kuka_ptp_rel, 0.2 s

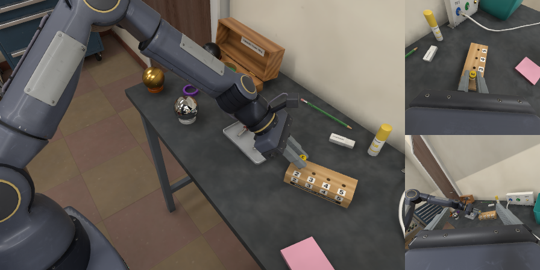R joints 41 1 -2 124 76 78 65, 402 -258 330, 67 74 -7, 67 -64 -37, 110. L joints 8 53 13 89 38 17 83, 614 47 68, 41 -60 -69, -83 -56 0, 15. Torso joints 506. Camera 213 -207 632, 34 59 -73, 83 -55 -6

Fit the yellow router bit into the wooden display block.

L: PTP_REL {A1 -1.37, A2 -1.70, A3 -1.23, A4 0.22, A5 -0.03, A6 1.21, A7 1.51}
L: GRIP(0.0)
